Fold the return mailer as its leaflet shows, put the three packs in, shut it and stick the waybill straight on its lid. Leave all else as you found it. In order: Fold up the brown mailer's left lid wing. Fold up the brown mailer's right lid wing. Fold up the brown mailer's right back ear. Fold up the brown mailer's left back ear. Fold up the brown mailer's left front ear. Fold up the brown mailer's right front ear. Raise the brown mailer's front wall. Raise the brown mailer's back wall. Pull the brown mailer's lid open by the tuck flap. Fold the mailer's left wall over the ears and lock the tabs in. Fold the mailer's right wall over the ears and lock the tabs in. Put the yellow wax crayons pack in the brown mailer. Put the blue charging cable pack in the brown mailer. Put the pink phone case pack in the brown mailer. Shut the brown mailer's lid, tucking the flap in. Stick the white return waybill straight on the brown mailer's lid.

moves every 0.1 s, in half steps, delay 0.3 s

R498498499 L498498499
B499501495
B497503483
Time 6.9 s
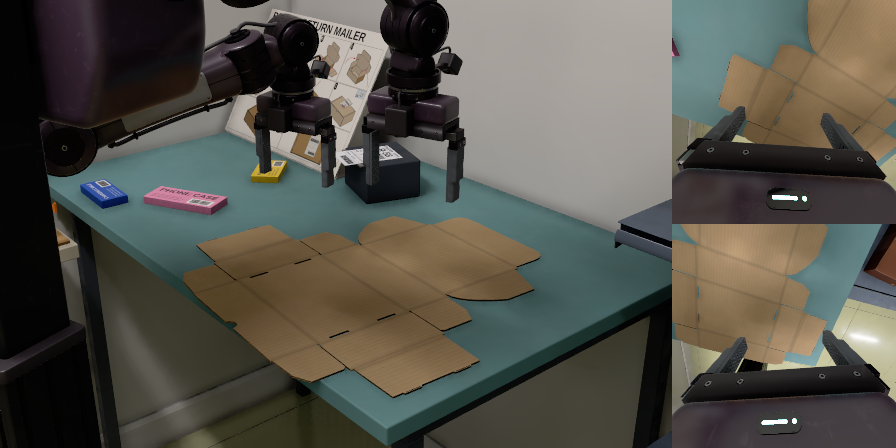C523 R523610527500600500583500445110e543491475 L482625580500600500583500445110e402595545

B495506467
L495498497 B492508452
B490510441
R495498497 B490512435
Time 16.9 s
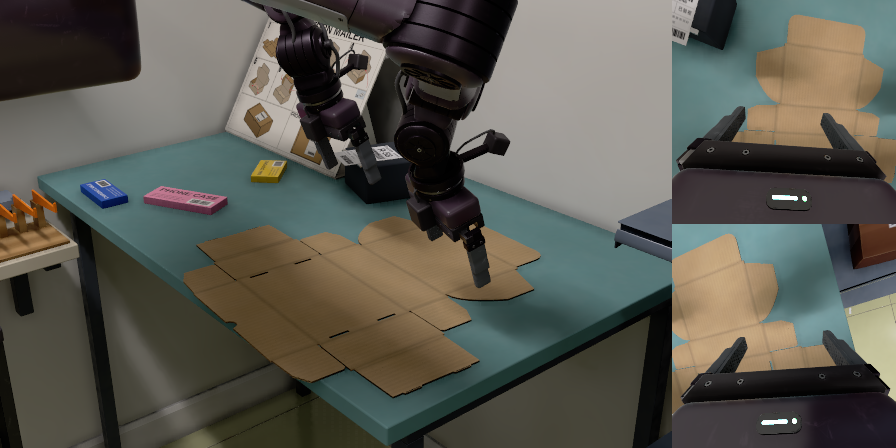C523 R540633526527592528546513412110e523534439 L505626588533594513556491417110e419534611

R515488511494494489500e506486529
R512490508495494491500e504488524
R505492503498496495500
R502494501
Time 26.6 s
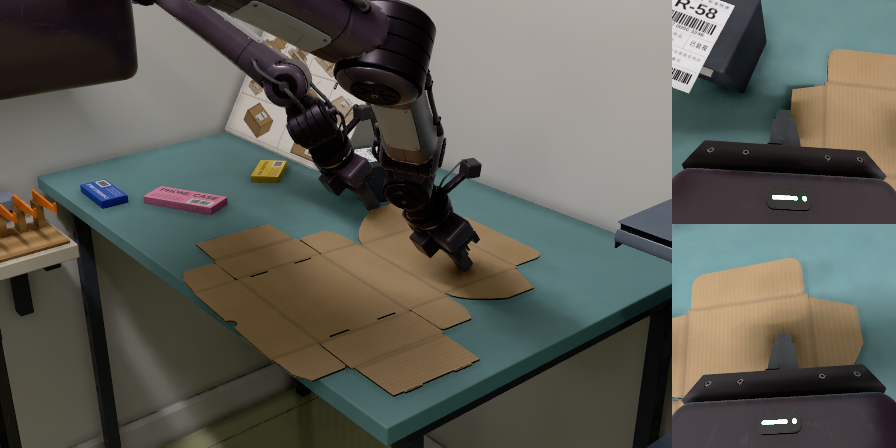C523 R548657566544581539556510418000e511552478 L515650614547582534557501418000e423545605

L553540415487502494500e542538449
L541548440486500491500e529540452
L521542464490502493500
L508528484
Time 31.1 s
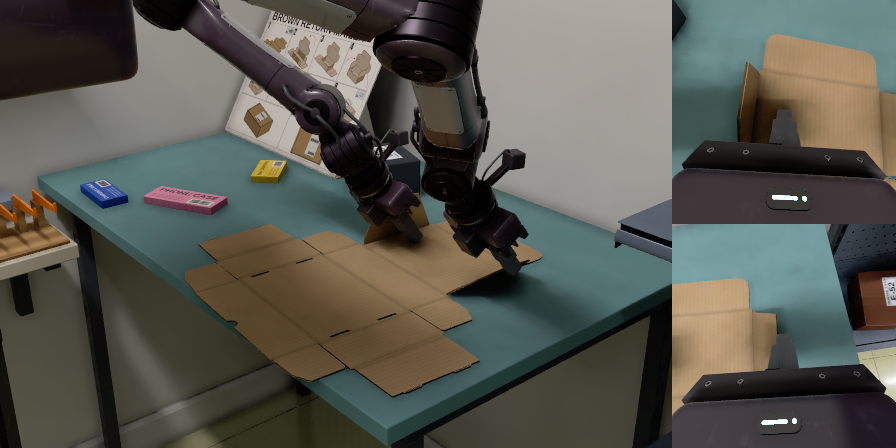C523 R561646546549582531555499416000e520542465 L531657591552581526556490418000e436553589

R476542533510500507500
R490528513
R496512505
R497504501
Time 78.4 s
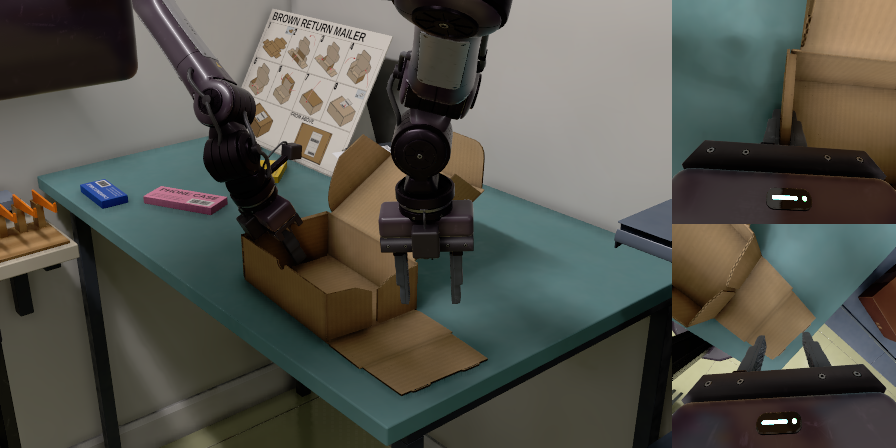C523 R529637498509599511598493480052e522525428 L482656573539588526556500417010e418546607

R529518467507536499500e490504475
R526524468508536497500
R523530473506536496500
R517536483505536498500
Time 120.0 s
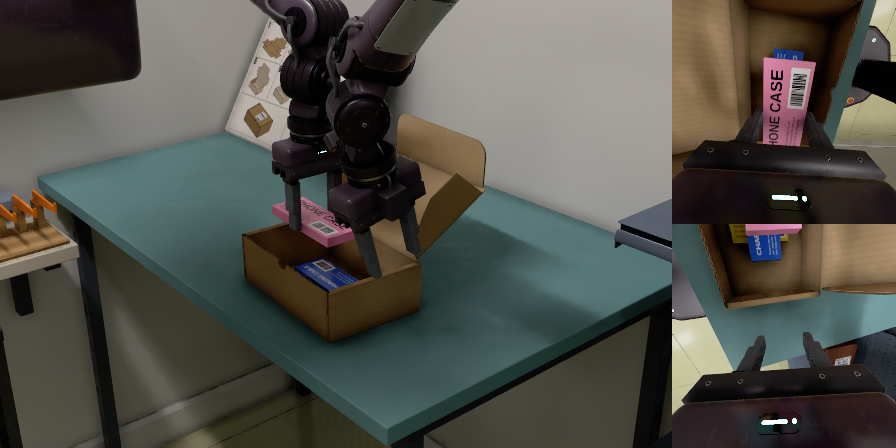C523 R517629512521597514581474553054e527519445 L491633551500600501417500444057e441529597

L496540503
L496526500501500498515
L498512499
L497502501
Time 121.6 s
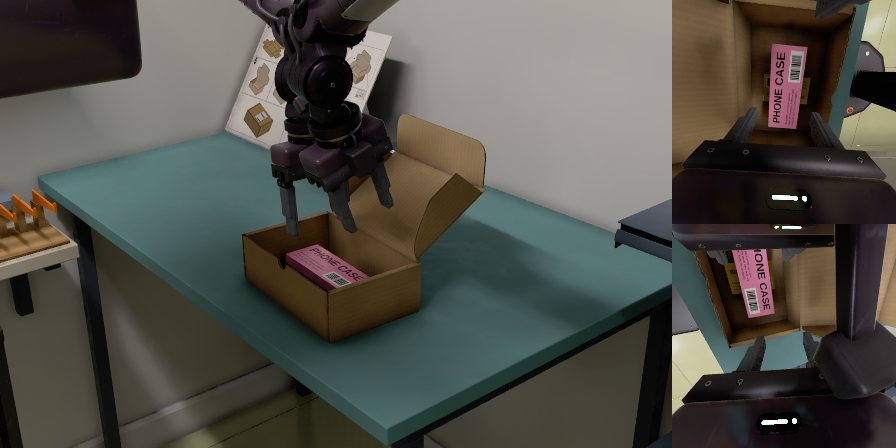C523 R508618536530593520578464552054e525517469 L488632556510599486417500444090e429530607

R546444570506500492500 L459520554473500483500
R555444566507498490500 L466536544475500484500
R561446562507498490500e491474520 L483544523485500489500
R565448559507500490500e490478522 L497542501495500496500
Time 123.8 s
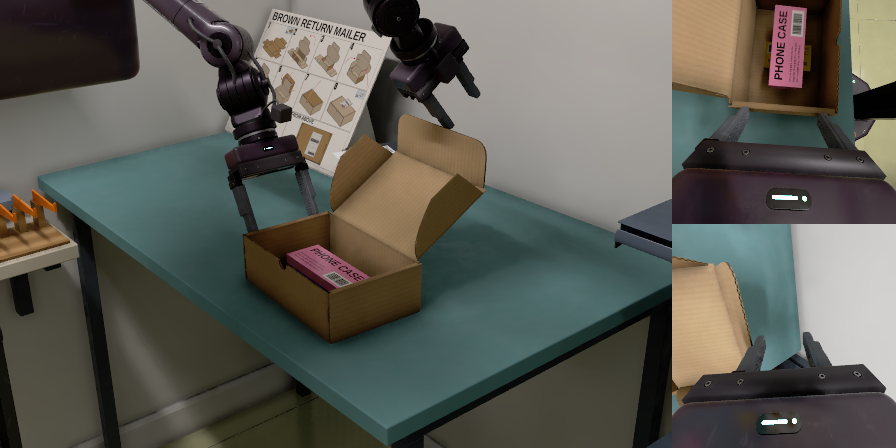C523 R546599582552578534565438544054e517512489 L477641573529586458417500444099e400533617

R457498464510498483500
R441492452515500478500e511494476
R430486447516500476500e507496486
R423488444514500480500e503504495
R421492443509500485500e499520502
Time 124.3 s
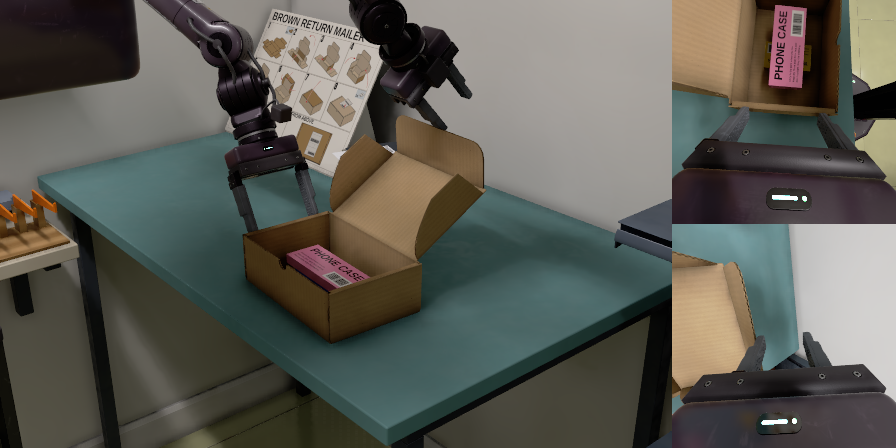C523 R540598578558572539559430540054e519511485 L477641573529586458417500444099e400533617

R423498444503500495500e498530504
R424506446498500504500e495534506
R422516446495500506500e487528523
R420526445494500508500e472502545
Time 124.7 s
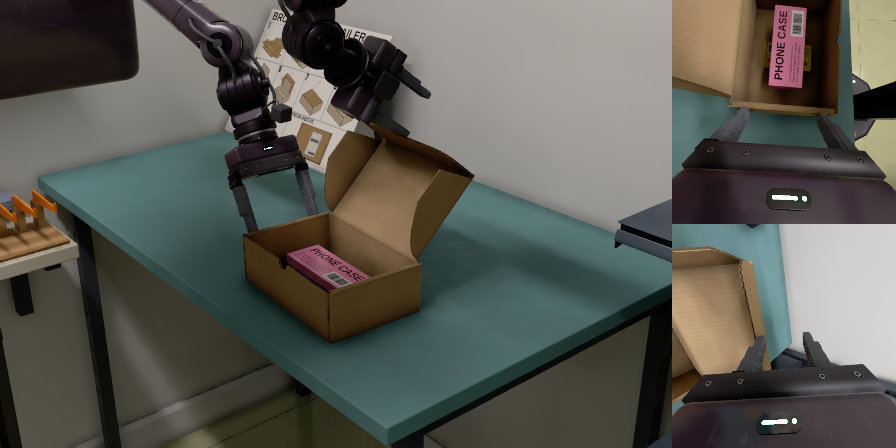C523 R523595566566559545549420534054e519515484 L477641573529586458417500444099e400534617

R423538448493502510500e463480564
R428548451492502512500e457474564
R435560454492500512500e458484557
R444568460492500512500e466512539
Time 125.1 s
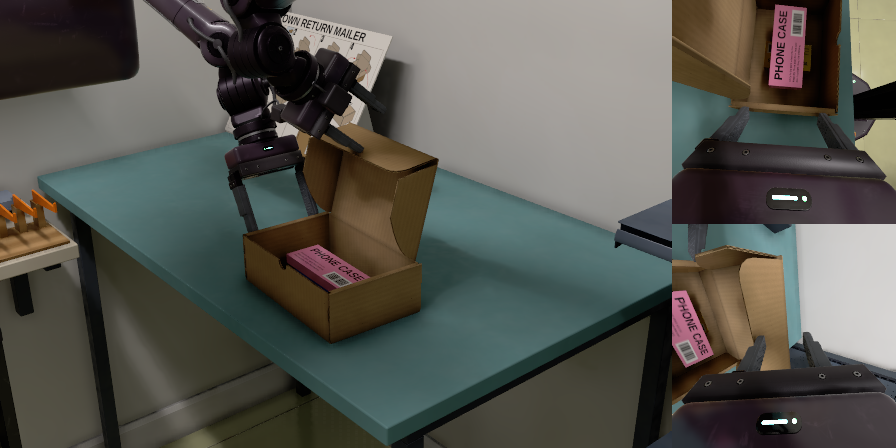C523 R506600554563564543553423536054e514516494 L477641572528586458417500444099e400533617

R456572466493502510500e478538523
R464574472494502508500e484548515
R474570479
R481564484
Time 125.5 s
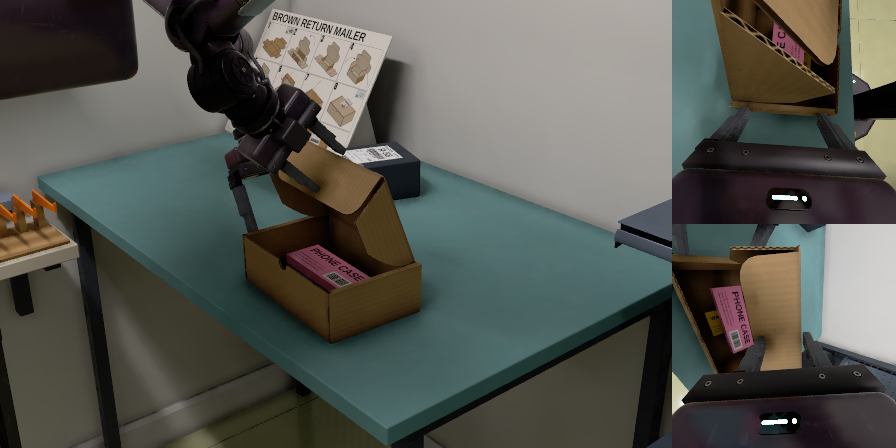C523 R494611546558571540558429540054e508515502 L477641573529586458417500444099e400534617

R486558487
R491550491e495540496
R496528494
R502510496
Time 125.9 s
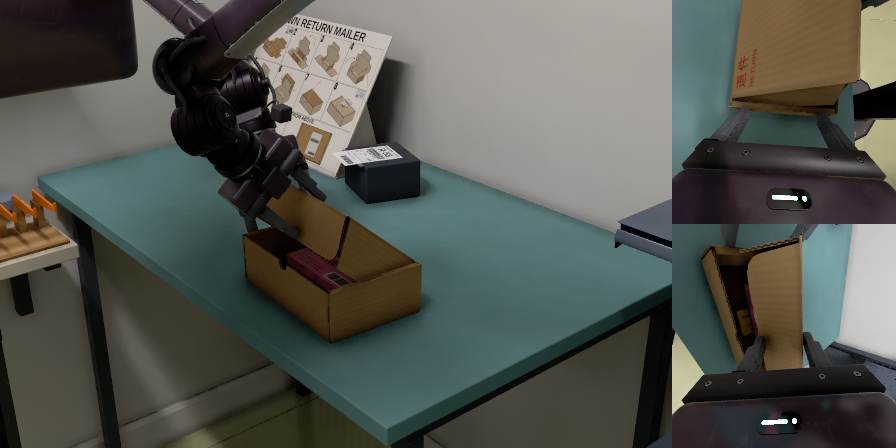C523 R487628541556574537561433542054e502529505 L477641573529586458417500444099e400533617

hold
hold
R486506487497500505508
R472514476493502510512
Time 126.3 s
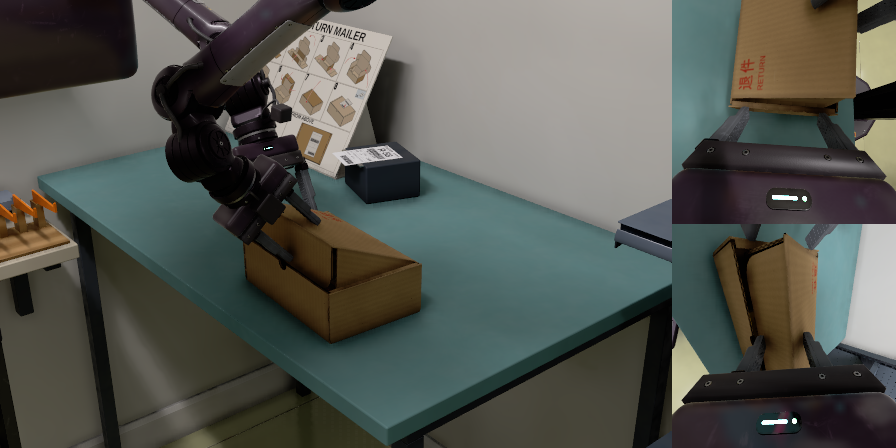C523 R485633540556574538561433542054e502532505 L477641573529586458417500444099e400533617

R473516478489502515500
R483516485487500518500
R489518490488500521500
R490524493484500524500e529490472
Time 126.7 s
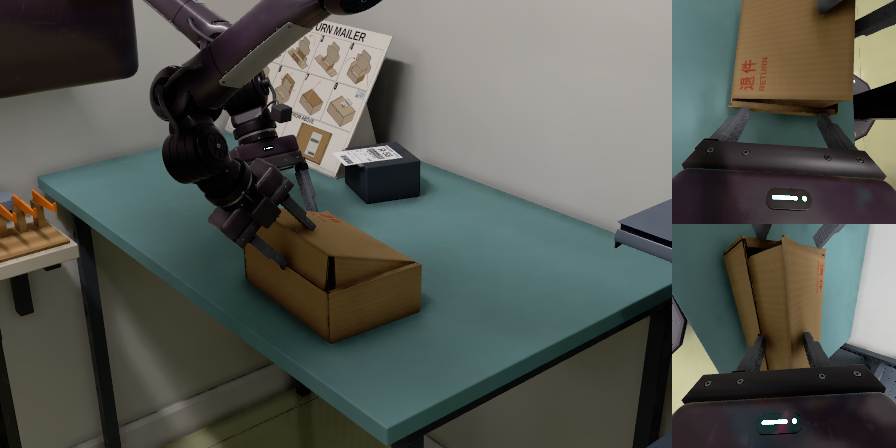C523 R482635538552578534565437543055e503533503 L477641573528586458417500444099e400533617

R492526494484500524500e531504462
R495524496487500523500e525504465
R497518496491500514500e513502482
R499508497497500505460 L497502501504500500460
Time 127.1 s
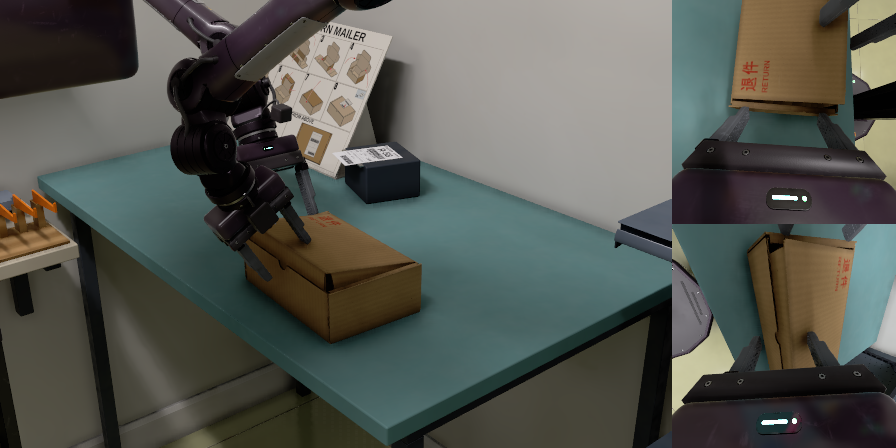C523 R479640536539589525574454549067e509532497 L477641573528586458417500444099e400533617

R502480496500500504460 L499472517510502487460
R504452497501500507460 L499438535515504472460
R512438499500500509500 L505428555518506466500
R521440497500498509460e533446462 L508440568517508468460
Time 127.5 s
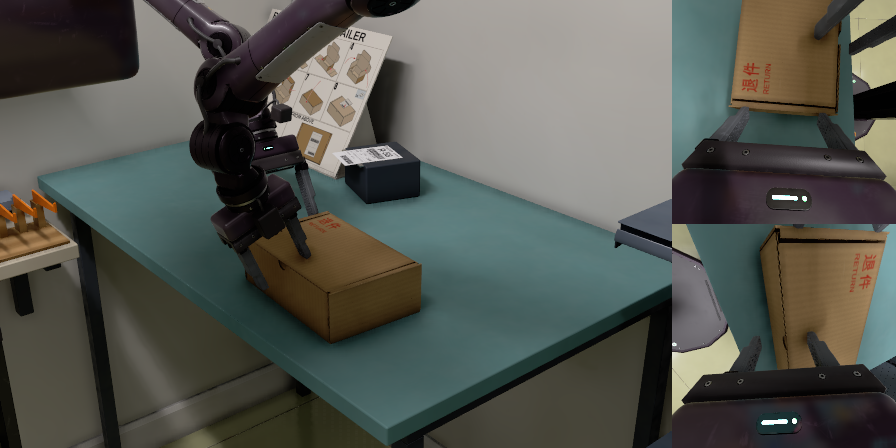C523 R479643536530593521577463552066e512531494 L477640573529586459417502445099e397532618

R529444498500498509462e532444460 L515450576515508467460
R534446498500500509500 L517456581516508466464
R538448500499500511500 L516458583516508466500
R536448499499500511500 L515460582515508467500
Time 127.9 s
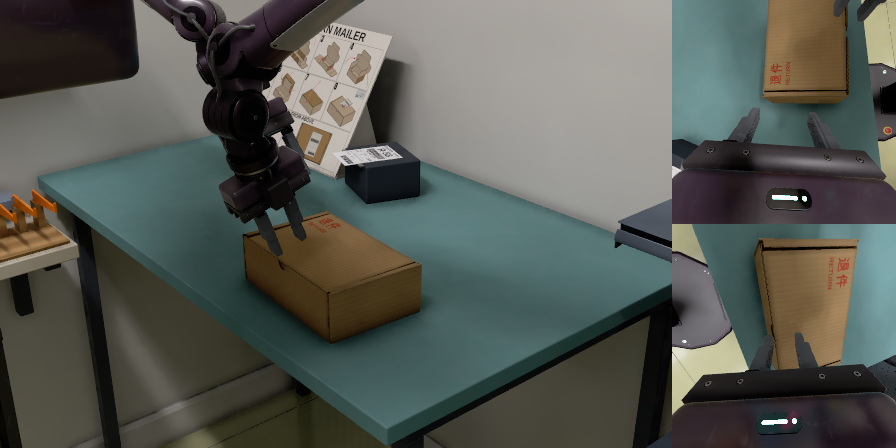C523 R482630536524595522579468552016e519520486 L478626587549581468418530451059e382525619

R536448499502500510500 L516460583516508466500
R536448499502500510500 L516460583516508466500
R537448497500500509500 L516460583515508467500
R537450497500500509500e506462454 L516460583517506468500
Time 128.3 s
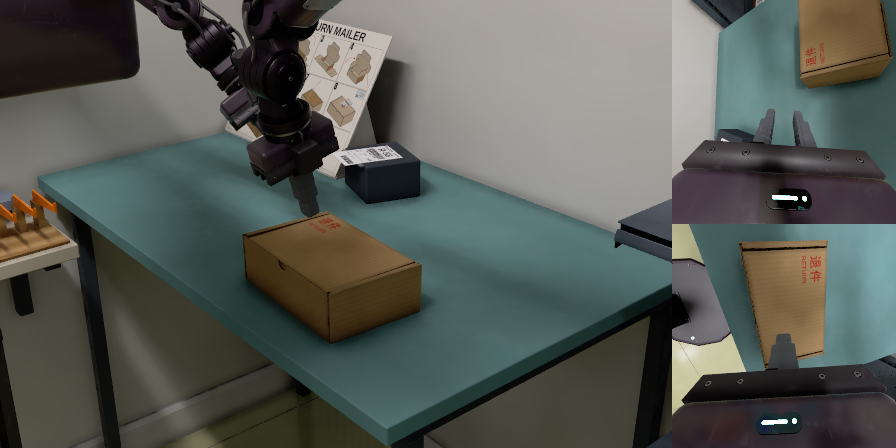C523 R491618536516596521581475552000e524511474 L482617606567570473426556461026e373524618

R538450498500500509500 L516462583518506466500e510506502
R538448498500498509500 L516462583516508466500e521510503
R538448500500498509500 L517458581516508466500e531520504
R534454498500500509500 L515464576514506469500
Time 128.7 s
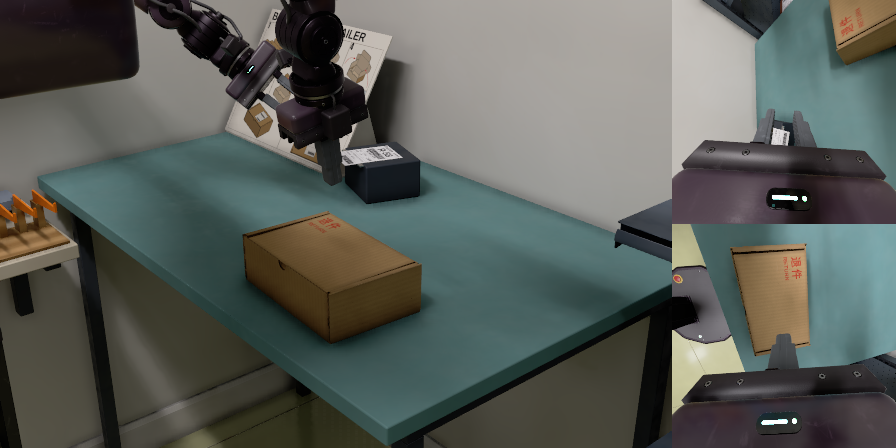C523 R498608536510597522583479552000e525505465 L485610623579556477439574472026e371524618

R520472496499500506500 L508478544509504480500
L501492512
R499498497 L499496497
hold
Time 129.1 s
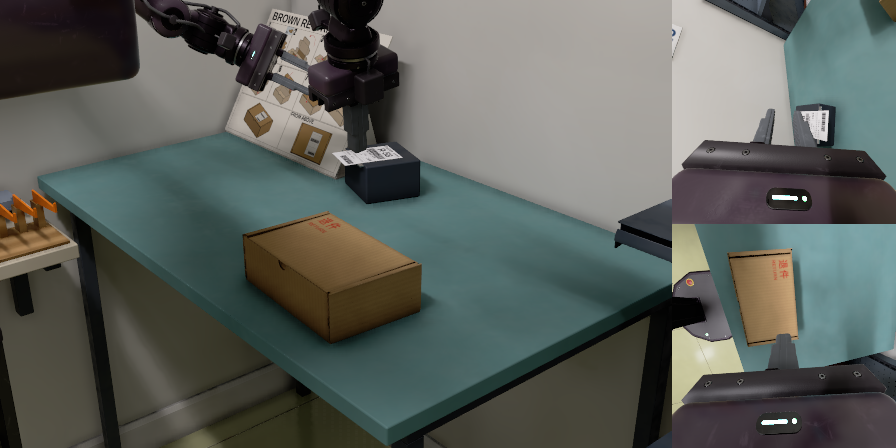C523 R506597537503597522583485553000e525499456 L489601642590537477459590485026e376527618

hold
hold
R499504497 L499502497
R499514497e501518503 L499512497e506518501
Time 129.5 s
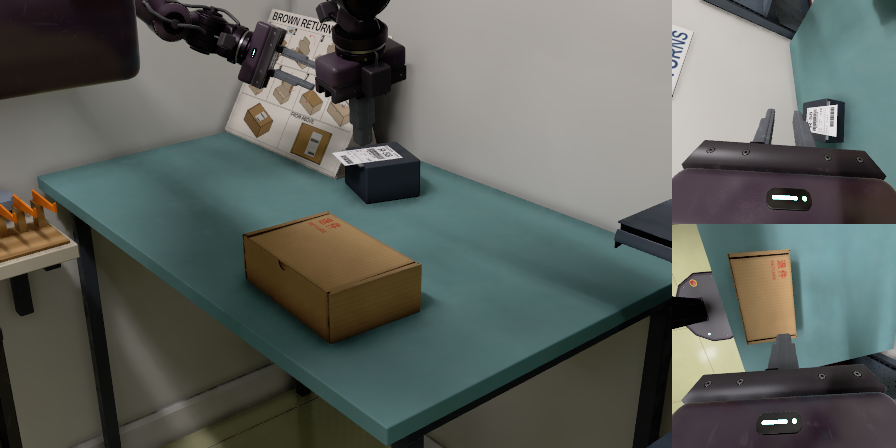C523 R507595537502598522583486553000e525498456 L489601643591535477462592487026e377528618

R499528497e501532503 L499526497e506532501
R499540497e501542503 L500538496e506542501
R501548498e500548504 L500548496e511550501
R500550496e500550504 L499550497e511552501
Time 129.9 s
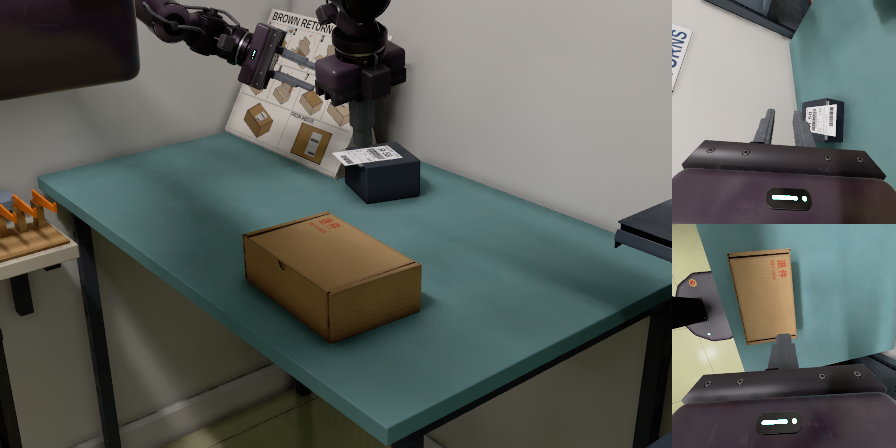C523 R507598537502598522583486553000e525502456 L489603643591535477462591487026e377531618

R499546497e501546503 L499544497e507550499
R499536497e501540503 L500534496e504542500
R499532497e499536502 L499532497e506538501
R499538497e499540502 L499536497e506544501
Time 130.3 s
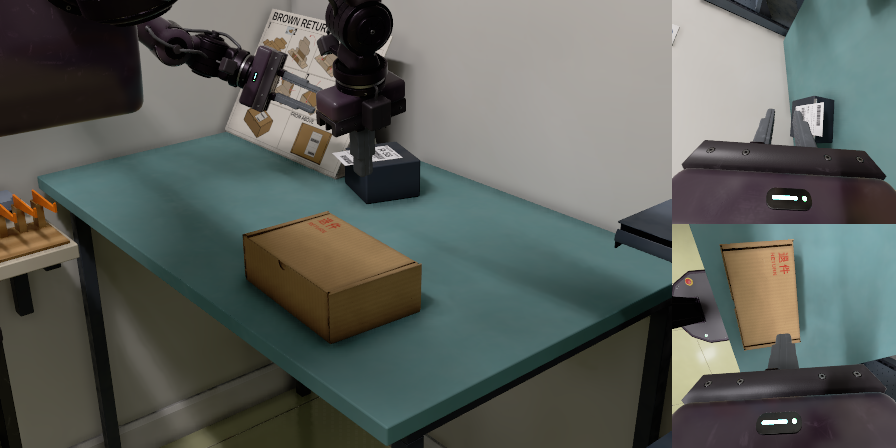C523 R507609537502598522583486553000e525513456 L490614644591535477462591487026e378542618

R499542497e501544503 L499542497e504548500
R499540497e501544503 L499540497e506544501
R499534497e499540502 L501532498e504540500
R500524496e498532499 L500522496e500534500
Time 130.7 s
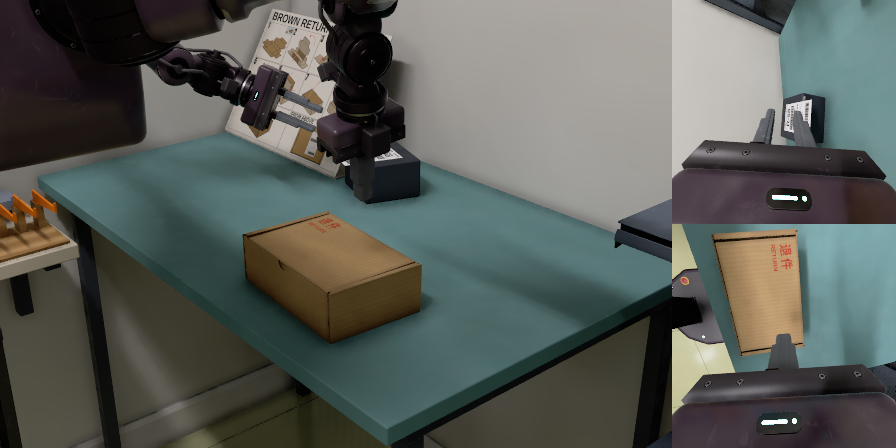C523 R507618537502598522584486553000e525521456 L490623643591535477462591487026e378551618

R500510496
hold
hold
R499502497
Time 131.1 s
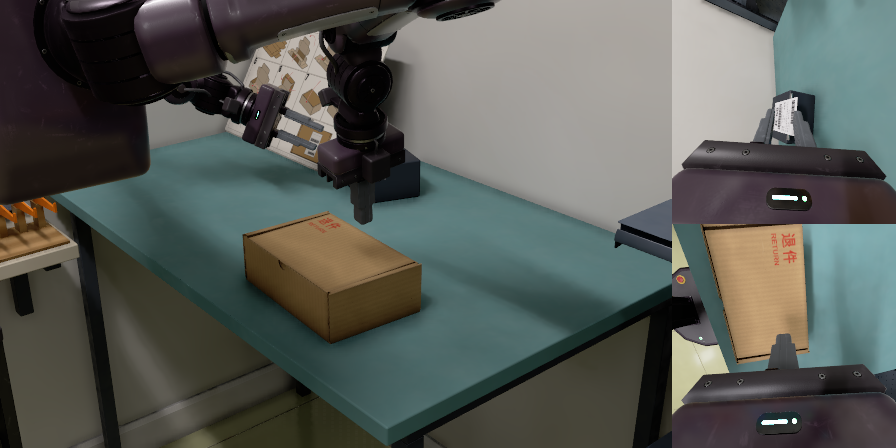C523 R507625537502598522584486553000e525528455 L490630643591535477462591487026e377557618

hold
L501500498501500498500
L506510501505500489500
L514520502508500477500
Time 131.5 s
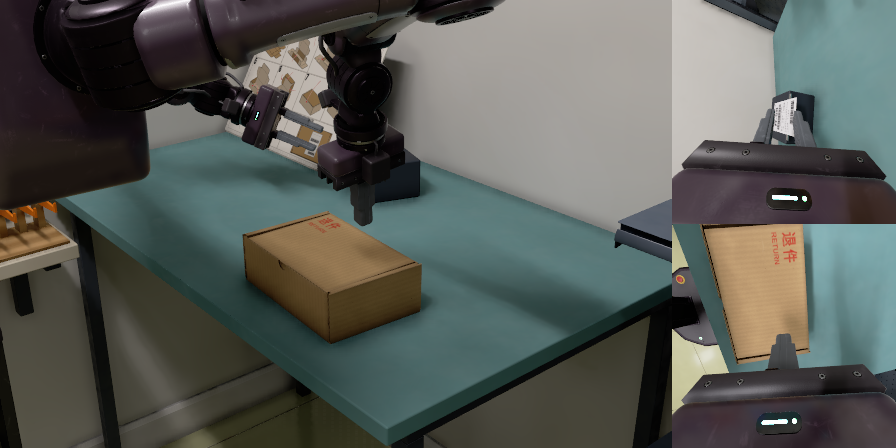C523 R507625537502598522584486553000e525528456 L490630643591535477462591487026e377557618

L517526501509500471500
L517528501510500469500
L517526501510500469500
L517524501511500472500
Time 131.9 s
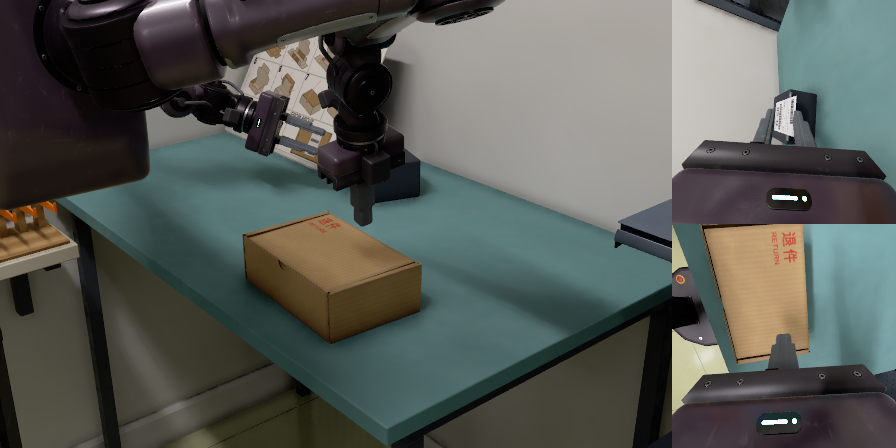C523 R507625537502598522584486553000e525528456 L491632644594527478470595490026e380562617

L521520503507500481500
L528510506
L527502508
L520496505
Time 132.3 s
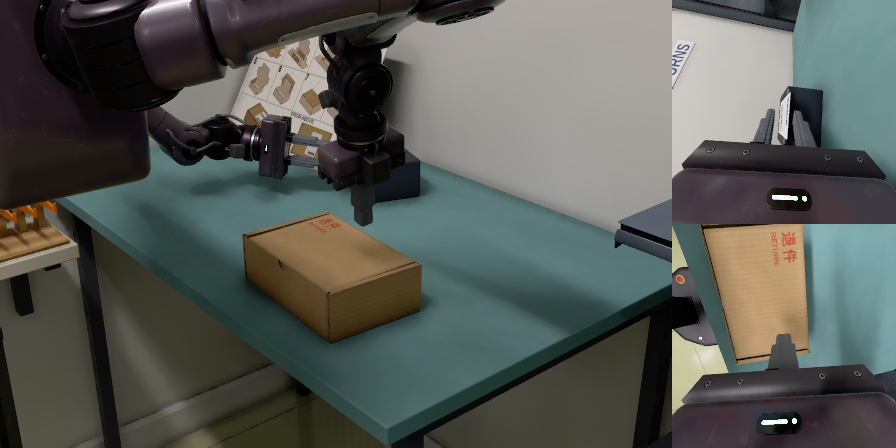C523 R507625537502598522584486553000e525528456 L496639645597506478494600498026e394586607

L509496500
hold
L499496497
L499496497500498500474
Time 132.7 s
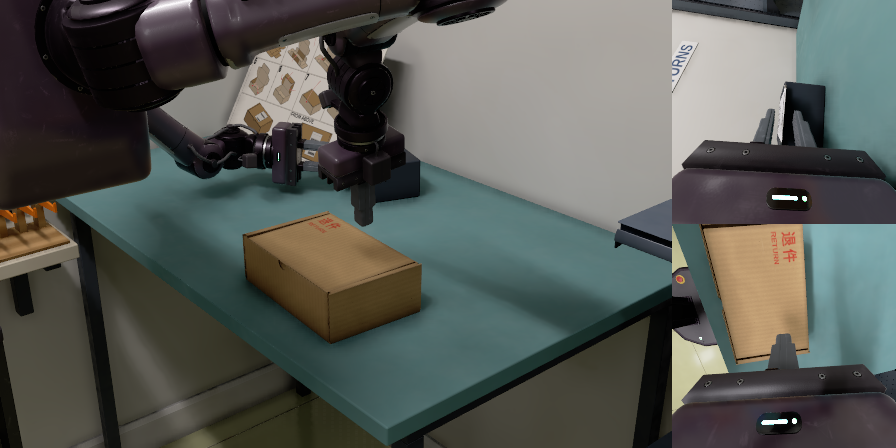C523 R507625537502598522584486553000e525528456 L501640647598504478495600498026e401588604

hold
L498496495502500501500
hold
L499496497
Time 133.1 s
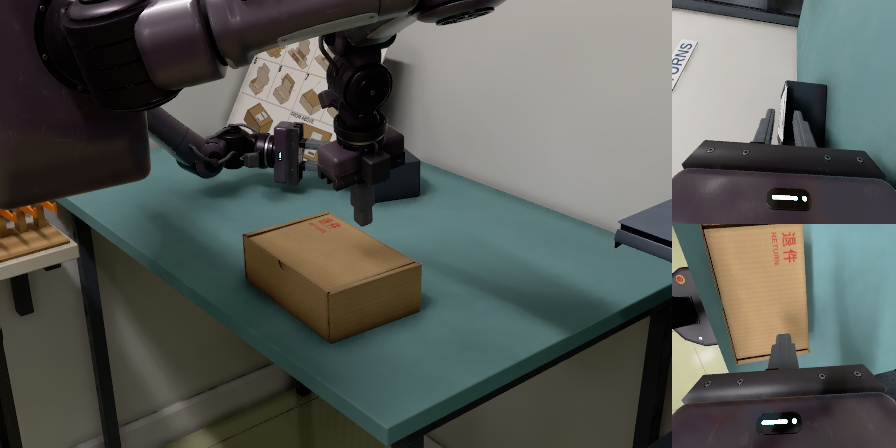C523 R507625537502598522583486553000e525528456 L501640647598504479495600498026e400588604

hold
L499500497
L497492496498500504500
L492482494498500508500
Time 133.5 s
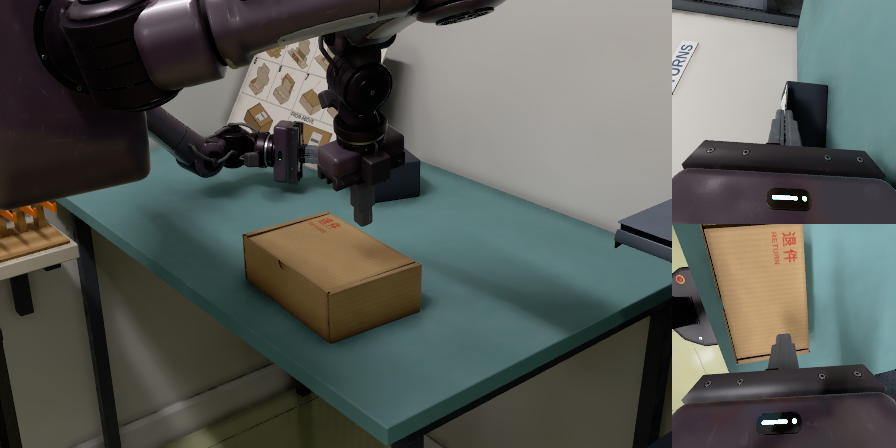C523 R507625537502598522584486553000e525528456 L501640647598504479495600499000e400588605

L486458493498500510500
L480436491498500510500
L473424474499498506500e442408544
L466424451499496502500
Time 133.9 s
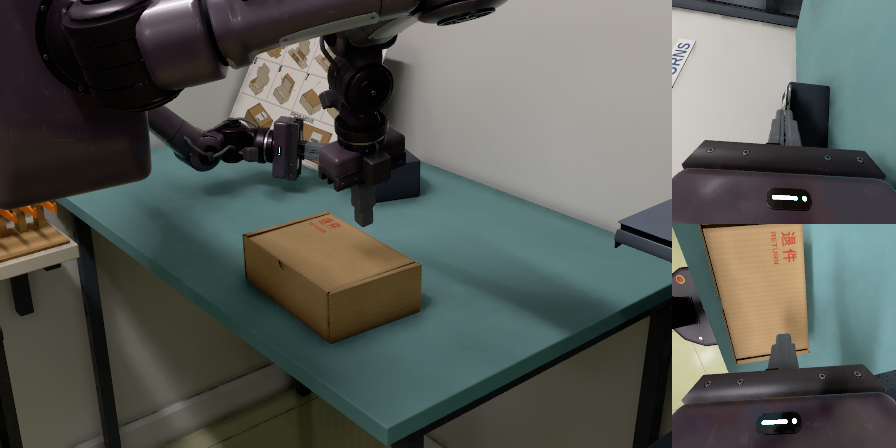C523 R507625537502598522584486553000e525528456 L501637647597508479492600498000e397584608

L470442422497494501500
L481464398499494502500
L490480389500496500500
L494488387500496500500
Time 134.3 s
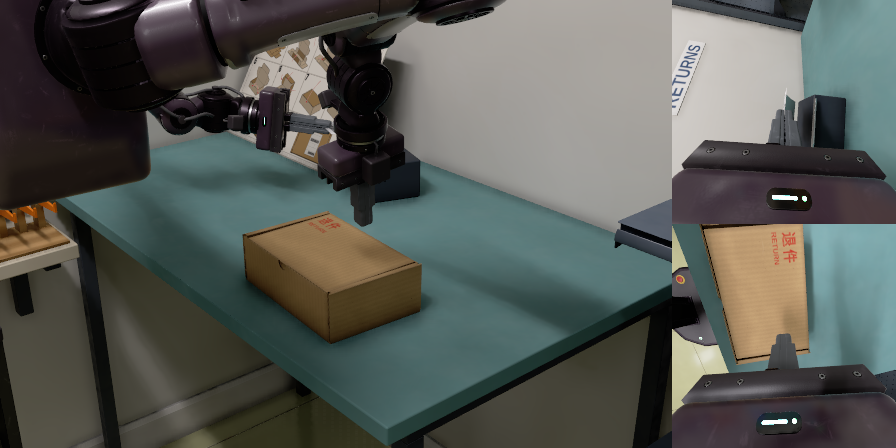C523 R507625537502598522584486553000e525528456 L493621637598511483488599495000e377560617

L495492387499494502500
L495494387499494502500
L495496387500494500500e506506501
L495496387498494499500
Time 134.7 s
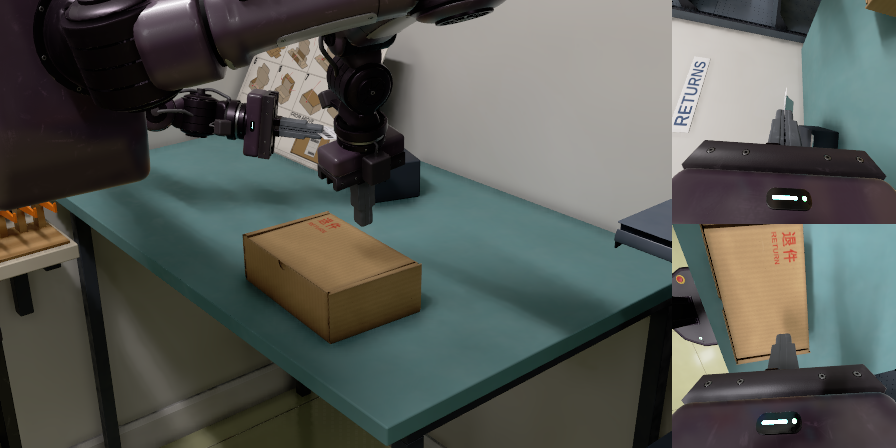C523 R507625537502598522584486553000e525528456 L492618613599512488487599495000e368556616

L497496388498494499500
L496500390499494502500
L496500390499494502500
L497500388500494500500e554550497
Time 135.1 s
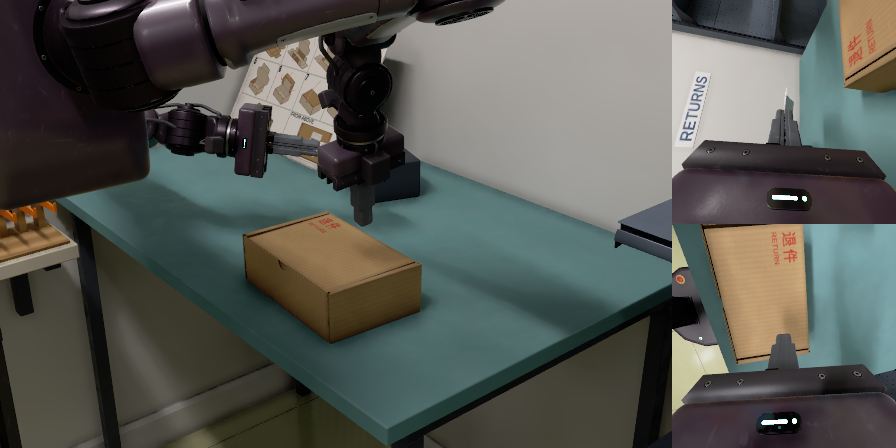C523 R507625537502598522584486553000e525528456 L491617589599513493487599493000e370559616

L497502388500494500500
L496504390500494500500
L496506390500494500500
L496512392500494500500
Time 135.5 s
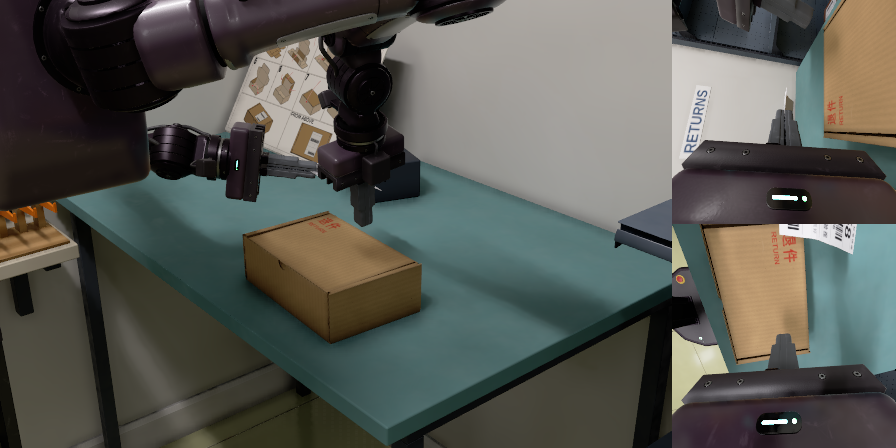C523 R507625537502598522584486553000e525528456 L490618567599514497486599492000e377567616

L495532407499494502500
L496552429499494502500e513584431
L496540461500496500500e492554452
hold
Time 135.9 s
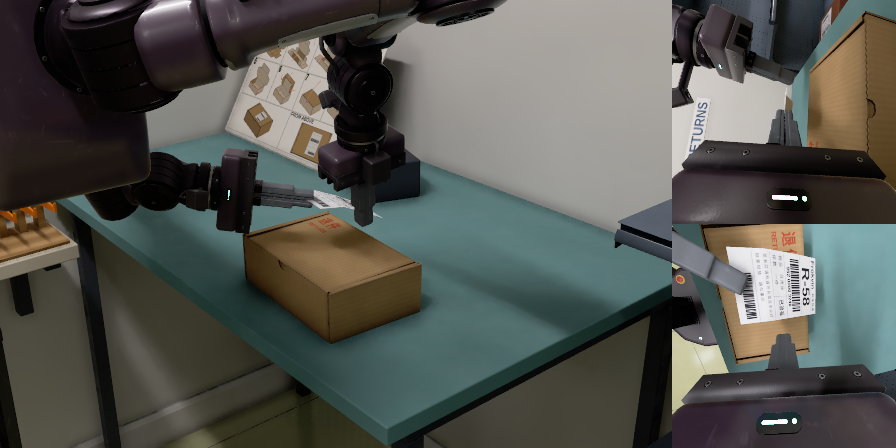C523 R507625536502598522584486553000e525528456 L489622542599515502485599491000e393590604

L498500499
L498498499500500500500
L498498499
R497500501 L498500499
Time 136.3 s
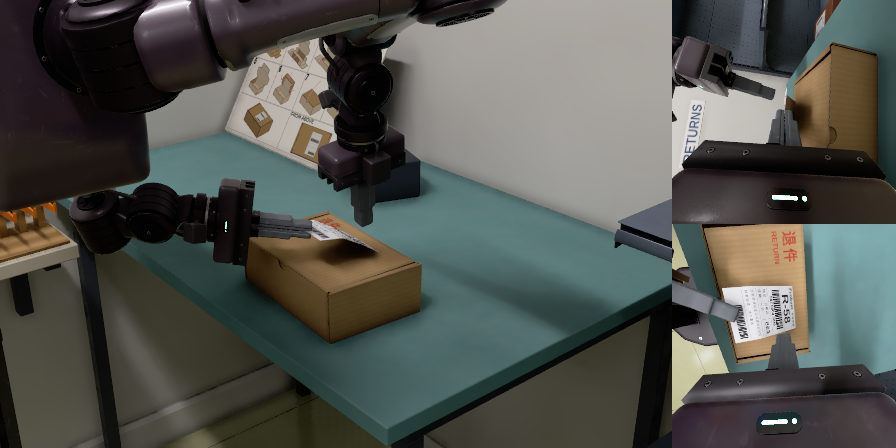C523 R507625536502598522584486553000e525528456 L489627537599515504486598491000e391597598

R492504518493500501500 L496514500
R486510540484500501500 L493528501500498500500
R482520547481498502500 L493532501
R484528543481498502500 L495528502
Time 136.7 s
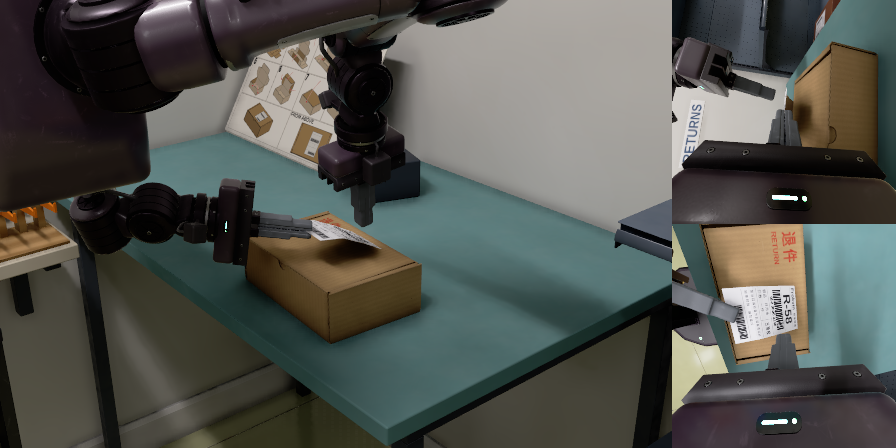C523 R507625537502598521584487553000e525528456 L489628537599515505486599491000e391598598

R490540526482498500500 L498516499
R495548506482498500500
R499546497488500501500e485520542
R499538497e492516523 L499500497500500500514
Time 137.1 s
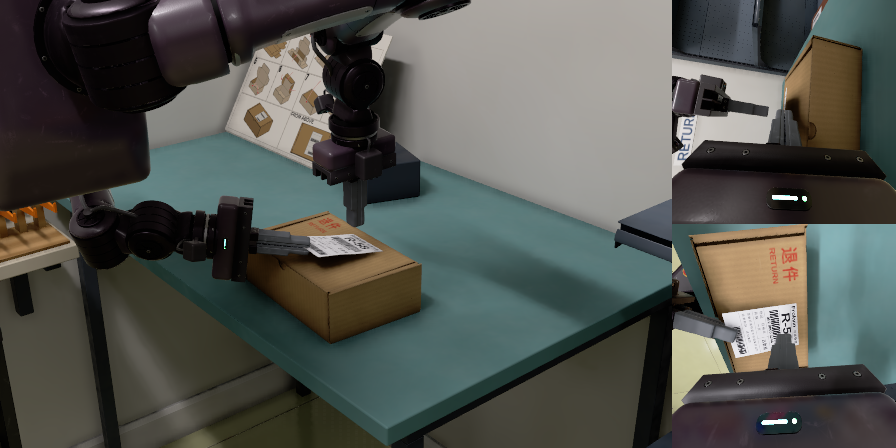C523 R504631547500600507583496555000e522530474 L488634537599515505486598490000e391599596

R499520497e499514506
hold
R501506498
hold
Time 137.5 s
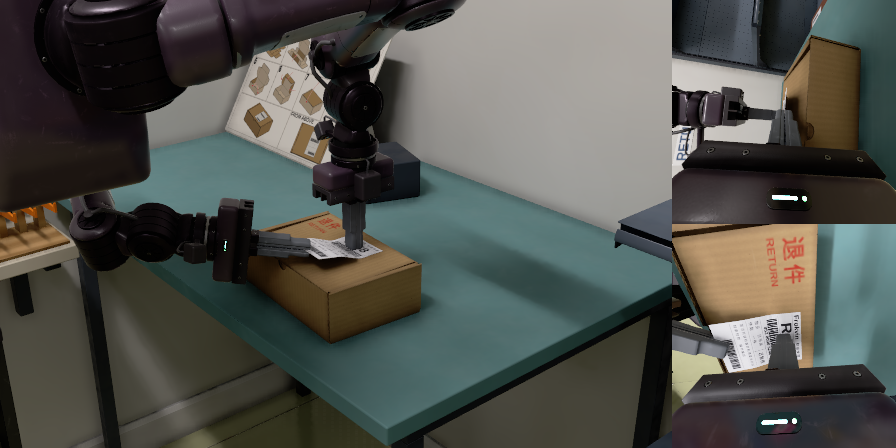C523 R504639547500600500583500556000e519534484 L488635537599515505486598490000e391600595

hold
L498498499
L486498498
L472496498e469502496
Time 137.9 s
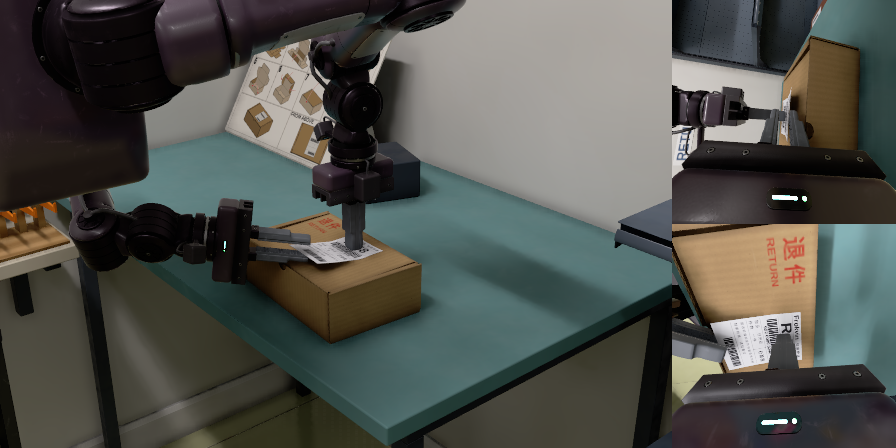C523 R504640547500600500583500556000e519535484 L488635537599515505486598490014e391600595

L461496497e461502497
R497504496 L464494501
R484494488 L466490517489498504500
R469482477500500500500 L464484538478494510500
